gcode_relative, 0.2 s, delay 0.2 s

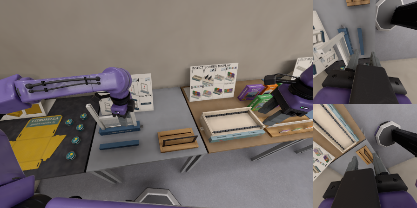R 401 -387 417, 1 9 -100, -98 21 1, 46. L 409 158 333, -6 5 -100, -100 8 6, 36. Base. Camera 129 4 768, 66 4 -75, 6 -100 0

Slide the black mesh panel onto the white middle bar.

T2 G91 G1 X5.3 Y-42.5 Z-20.8 A-0.3 B-0.1 C2.1 S35.8
